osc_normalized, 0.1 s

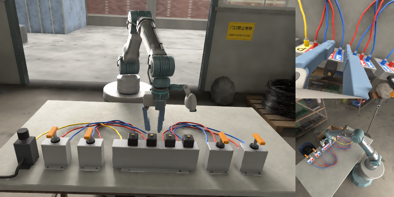R 667 162 914, 1 0 -100, 1 100 0, 27. Base. Camera 1413 101 1369, -91 2 -40, 0 100 4

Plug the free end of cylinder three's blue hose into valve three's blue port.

[-0.095, -0.001, 0.092, 0.000, 0.000, 0.000, 0.04, 0.000, 0.000, 0.000]
